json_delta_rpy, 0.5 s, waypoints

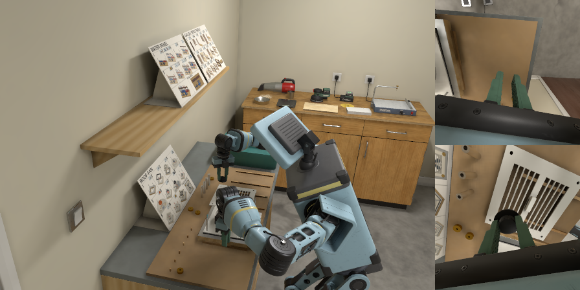R 503 -267 156, 1 1 -100, -90 -44 -1, 28. L 428 281 181, 1 1 -100, 29 96 1, 17. Base. Camera 330 1455 1141, 11 -90 -42, -99 -12 2

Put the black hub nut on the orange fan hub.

{"right": {"position": {"x": -30.9, "y": 104.3, "z": 20.5}, "rotation": {"roll": -0.1, "pitch": -0.1, "yaw": 50.4}, "grip": 0.00}, "left": {"position": {"x": 0.1, "y": 0.1, "z": 0.9}, "rotation": {"roll": 0.0, "pitch": -0.1, "yaw": 0.0}}}
